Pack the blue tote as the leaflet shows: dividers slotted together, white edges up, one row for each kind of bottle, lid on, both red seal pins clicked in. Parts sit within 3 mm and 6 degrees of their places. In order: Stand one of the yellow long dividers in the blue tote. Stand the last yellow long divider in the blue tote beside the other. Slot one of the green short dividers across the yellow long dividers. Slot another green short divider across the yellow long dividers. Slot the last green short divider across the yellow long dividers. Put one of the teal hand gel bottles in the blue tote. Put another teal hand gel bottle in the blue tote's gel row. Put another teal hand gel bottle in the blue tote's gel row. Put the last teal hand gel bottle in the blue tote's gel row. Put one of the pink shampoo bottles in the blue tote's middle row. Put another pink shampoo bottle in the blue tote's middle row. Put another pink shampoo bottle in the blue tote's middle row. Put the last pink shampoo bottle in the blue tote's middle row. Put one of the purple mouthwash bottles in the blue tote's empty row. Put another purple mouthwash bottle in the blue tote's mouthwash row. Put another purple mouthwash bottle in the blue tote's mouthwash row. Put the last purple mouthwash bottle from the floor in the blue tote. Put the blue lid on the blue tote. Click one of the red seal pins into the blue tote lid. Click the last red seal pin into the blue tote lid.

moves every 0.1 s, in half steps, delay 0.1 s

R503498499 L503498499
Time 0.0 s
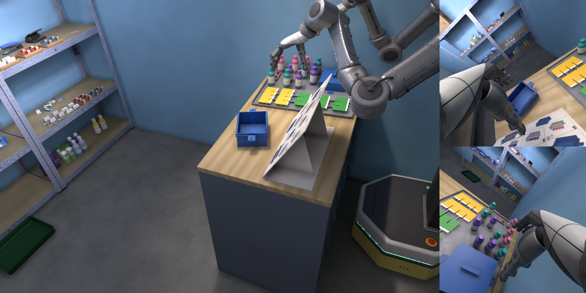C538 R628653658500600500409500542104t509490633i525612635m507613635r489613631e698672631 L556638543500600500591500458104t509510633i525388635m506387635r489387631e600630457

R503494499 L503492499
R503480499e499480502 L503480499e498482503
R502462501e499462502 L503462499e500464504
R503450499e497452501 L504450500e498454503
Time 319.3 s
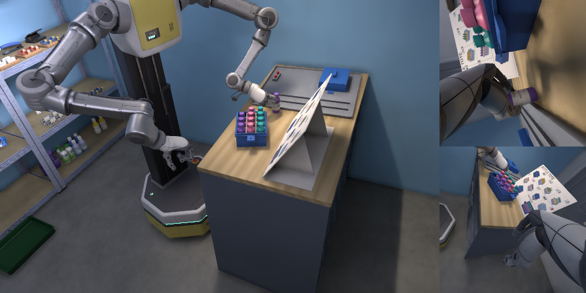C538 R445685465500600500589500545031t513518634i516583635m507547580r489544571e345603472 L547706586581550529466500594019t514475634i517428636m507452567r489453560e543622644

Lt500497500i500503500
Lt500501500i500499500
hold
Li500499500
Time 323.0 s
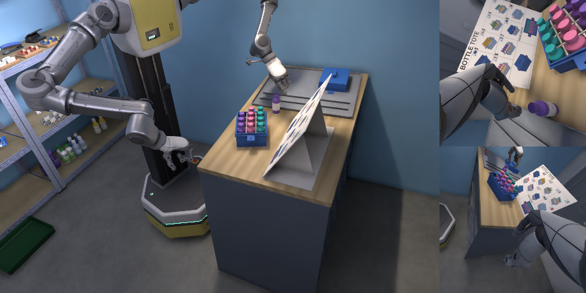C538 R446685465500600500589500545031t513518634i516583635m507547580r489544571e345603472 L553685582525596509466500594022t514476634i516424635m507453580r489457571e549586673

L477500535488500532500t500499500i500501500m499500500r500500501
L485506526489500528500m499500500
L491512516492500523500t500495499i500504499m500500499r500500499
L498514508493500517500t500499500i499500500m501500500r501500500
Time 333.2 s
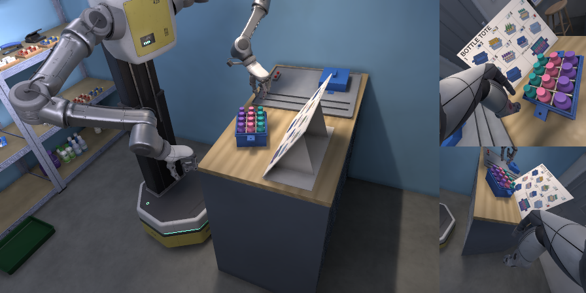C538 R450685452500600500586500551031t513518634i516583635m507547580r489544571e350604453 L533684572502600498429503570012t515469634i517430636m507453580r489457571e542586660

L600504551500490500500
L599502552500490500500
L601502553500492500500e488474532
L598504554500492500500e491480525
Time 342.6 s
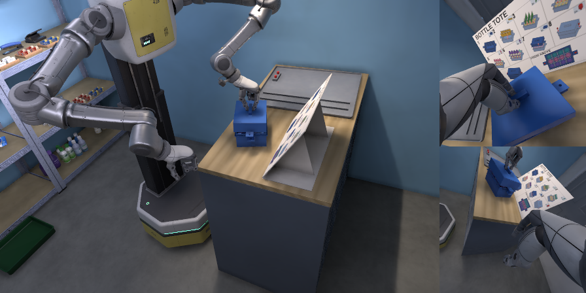C538 R450685451500600500586500551031t513518634i516583635m507547580r489544571e350604453 L515682543500600500400500510002t516463634i517439636m507451568r489454560e541588602

L501502503t503474490
L501502503499498497500t503474490
L501506503499498497500t503474490
L498510503t503474490
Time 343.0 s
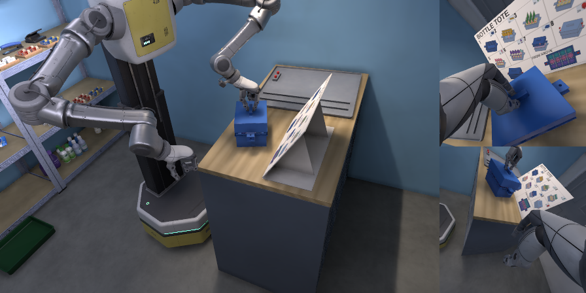C538 R450685452500600500586500551031t513518634i516583635m507547580r489544571e350604453 L515683544502600500400502507002t516463634i517439636m507451568r489454560e540590601

L498514503t503474490
L500514504t503474490
L501514503t503474490
L501512503t503474490
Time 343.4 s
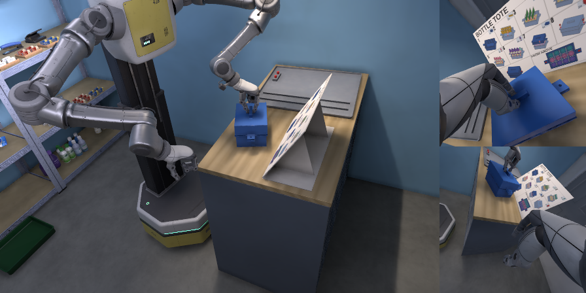C538 R450685451500600500586500551031t513518634i516583635m507547580r489544571e350604453 L515687544502600500400502507002t516463634i517439636m507451568r489454560e540593601

L501508503t503474490
Lt503474490
L501502503t503474490
L501500503t502480493i504520492
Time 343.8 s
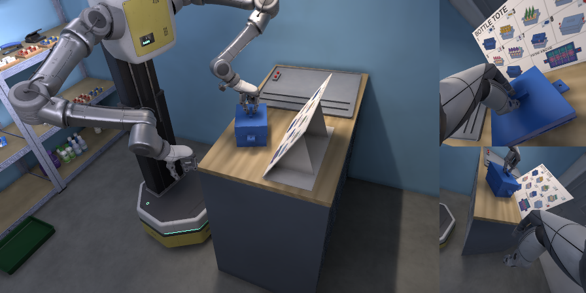C538 R450685452500600500586500551031t513518634i516583635m507547580r489544571e350604453 L515687544502600500400502507002t516463634i517439636m507451568r489454560e540593601

L501498503t500493498i501507498
L501496503t500501500i499500500
Li498499500
Li499499500
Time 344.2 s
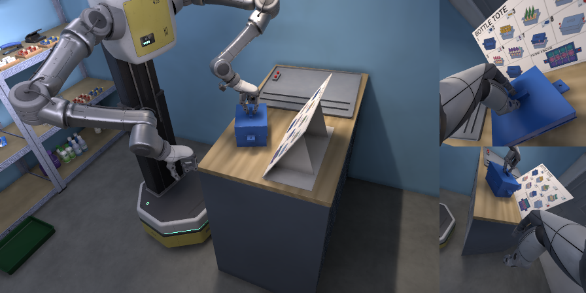C538 R450685451500600500586500551031t513518634i516583635m507547580r489544571e350604453 L515687543502600500400502507004t516465634i518438636m507452568r489454560e540593601

Lt500500499
Lt500502499i499497499
Lt499506499i499493499m500501503r500501503
L498498503t499507500i499492499m500500505r500502506
Lt499504500i499494500m500503506r500502508
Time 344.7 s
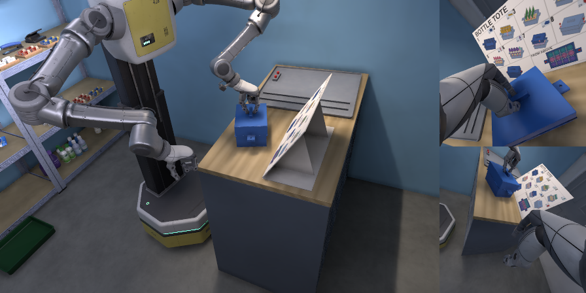C538 R450685452500600500586500551031t513518634i516583635m507547580r489544571e350604453 L515687544502600500400502507011t515469634i517433635m507452569r489455562e540592601

Lt500500501m500501507r500502507
L503500502m500499504r500501505 B499500500
L507500500m500499505e500490496 B497499500
L510498499t500499500m500500502e500490496 B495498500
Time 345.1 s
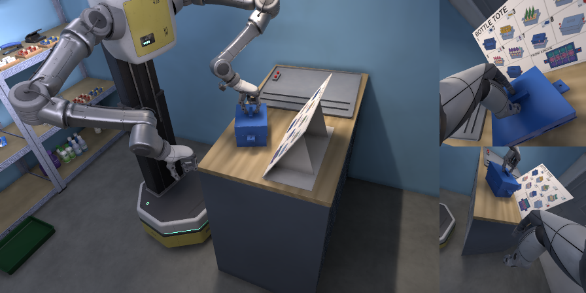C538 R450685452500600500586500551031t513518634i516583635m507547580r489544571e349604453 L515687544502600500400502507014t515471634i516428635m507453577r489457570e540592601

L511498497m500500502r500500501 B493497500
L515498497m500500502 B491497500
L521498496 B489497500
L524498495 B488496500
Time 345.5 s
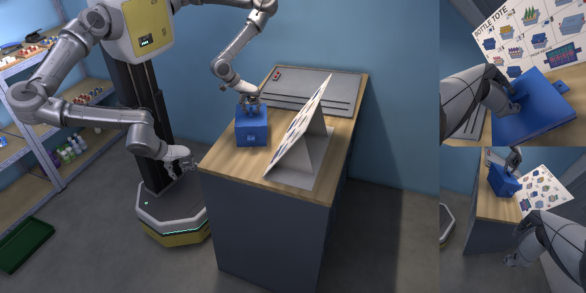C538 R447685453500600500586500551031t513518634i516583635m507547580r489544571e345604455 L515687543502600500400502507014t515470634i516428635m507453580r489457571e536591603

L526498494 B487495500
L528498491 B486495500
L528498491 B485495500
L528498491e502490501 B485495500
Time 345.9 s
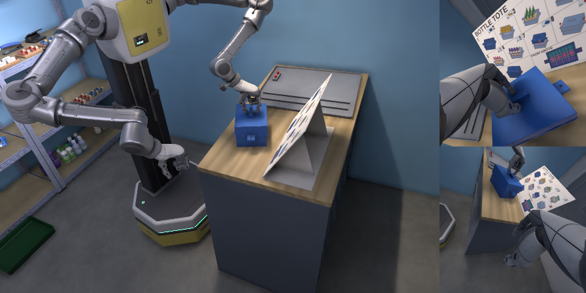C538 R441685455500600500586500551031t513518634i516583635m507547580r489544571e339604457 L515687543502600500400502507013t515470634i516428635m507453580r489457571e531590607

L527498493 B485495499
L527498493 B485495499
L527498493 B486495500
L526498492 B487496500
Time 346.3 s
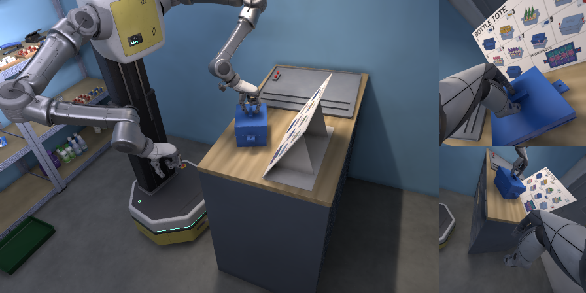C538 R434685457500600500586500551031t513518634i516583635m507547580r489544571e333604459 L515687543502600500400502507013t515470634i516428635m507453580r489457571e525588610

L525498493 B488496500
L521498496 B489496500
L515498497 B491497500
L511498497 B493498500
